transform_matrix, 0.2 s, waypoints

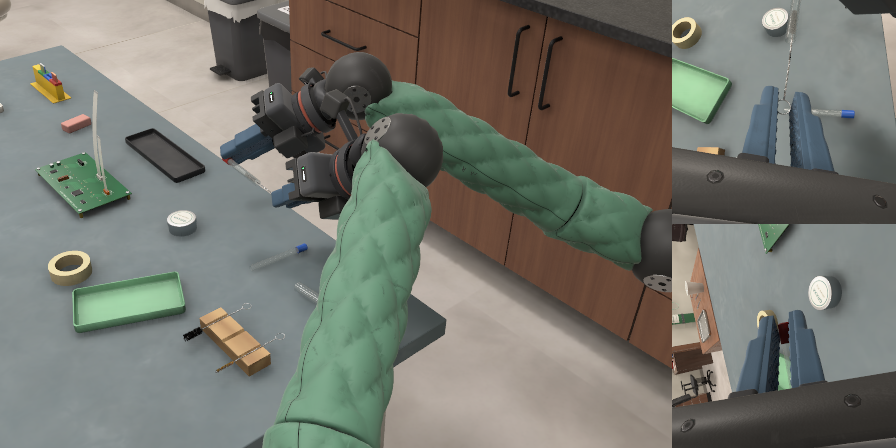R 1060 58 128, 69 49 -53, -18 -60 -78, 10. L 918 99 133, 80 4 -59, -25 -88 -40, 11. Camera 354 687 666, 52 -63 -58, -77 -64 1
right matrix: 0.699 -0.179 0.693 1.060 -0.635 -0.601 0.486 0.058 0.329 -0.779 -0.533 0.128; gripper: 0.010
left matrix: 0.540 -0.251 0.804 0.918 -0.471 -0.881 0.041 0.099 0.698 -0.401 -0.594 0.133; gripper: 0.011

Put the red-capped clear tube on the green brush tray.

right matrix: 0.699 -0.179 0.693 1.060 -0.635 -0.600 0.486 0.058 0.329 -0.779 -0.533 0.129; gripper: 0.008
left matrix: 0.540 -0.250 0.804 0.937 -0.470 -0.882 0.042 0.096 0.698 -0.401 -0.593 0.132; gripper: 0.009
